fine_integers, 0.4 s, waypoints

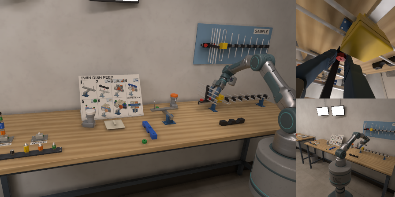R 638 -242 100, 9 57 -82, -99 15 -1, 25. Base. Camera -178 1232 631, 68 -66 -33, -68 -73 5
63751,-24219,10027,-17185,19811,5279,2523,0,0,0

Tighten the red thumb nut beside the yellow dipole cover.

64237,-22942,10202,-6377,24471,1902,2124,20,2,7
